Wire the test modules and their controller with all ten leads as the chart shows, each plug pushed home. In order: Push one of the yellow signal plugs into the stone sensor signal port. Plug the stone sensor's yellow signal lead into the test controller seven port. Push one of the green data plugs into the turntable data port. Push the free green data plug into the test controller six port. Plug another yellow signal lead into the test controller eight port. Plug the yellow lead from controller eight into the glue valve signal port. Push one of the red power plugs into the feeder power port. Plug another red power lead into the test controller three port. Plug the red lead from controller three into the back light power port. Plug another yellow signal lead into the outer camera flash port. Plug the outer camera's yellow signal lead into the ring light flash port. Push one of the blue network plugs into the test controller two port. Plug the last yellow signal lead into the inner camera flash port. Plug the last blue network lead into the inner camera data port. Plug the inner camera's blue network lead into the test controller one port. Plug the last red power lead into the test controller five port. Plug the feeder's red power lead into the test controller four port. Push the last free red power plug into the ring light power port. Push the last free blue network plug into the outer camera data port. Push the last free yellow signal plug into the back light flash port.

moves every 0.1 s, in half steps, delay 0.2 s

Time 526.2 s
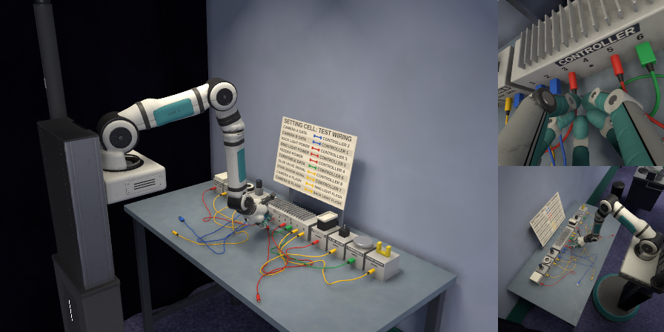C520 R517718686539563567462577449013t500486646i513496646m508512646r491512646l486495646e476578637

R511532509t500501500i497501499m499498499r501499500l502501499
R506524505500500500500t500499500i501499500m500500501r500500501l499500500
R502514501l499500501
R499506498i502499501m501501501
R488502489
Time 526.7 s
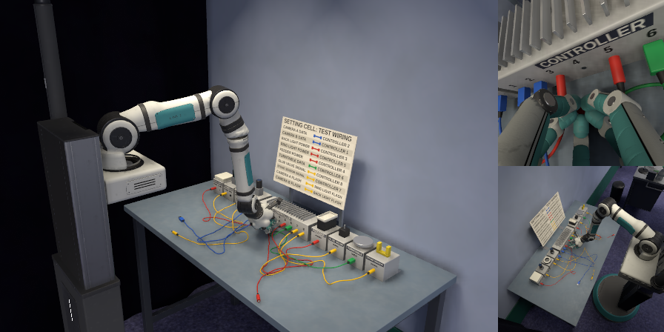C520 R521726689534566566461574446010t500487646i512496646m508510646r492510645l487496646e477585638

R477502480m500502500r499504502
R472500475m500503501
R473500473
R474498475r500501500
R474498475m500501500r500499500
